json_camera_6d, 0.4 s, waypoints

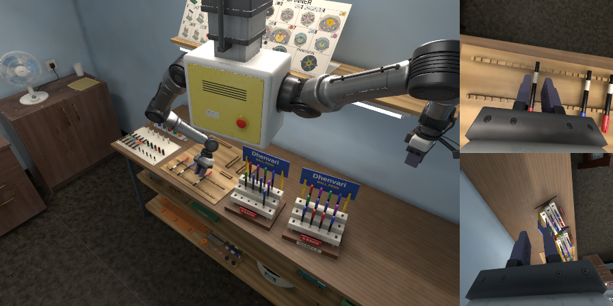R 607 23 974, 1 77 63, -74 43 -52, 24. L -164 111 1598, -37 91 18, -76 -41 51, 21. Base. Camera 1171, -1 -78 -63
{"right": {"position": [0.607, 0.023, 0.974], "rotation": [0.675, 0.464, -0.574, -0.738, 0.432, -0.518], "gripper": 0.024}, "left": {"position": [-0.164, 0.111, 1.598], "rotation": [-0.540, -0.047, -0.840, -0.758, -0.406, 0.510], "gripper": 0.021}, "base": [0.000, 0.000, 0.000]}

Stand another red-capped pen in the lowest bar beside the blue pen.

{"right": {"position": [0.607, 0.023, 0.973], "rotation": [0.675, 0.464, -0.574, -0.738, 0.432, -0.518], "gripper": 0.024}, "left": {"position": [-0.164, 0.143, 1.623], "rotation": [-0.540, -0.048, -0.840, -0.758, -0.407, 0.510], "gripper": 0.021}, "base": [0.000, 0.000, 0.000]}
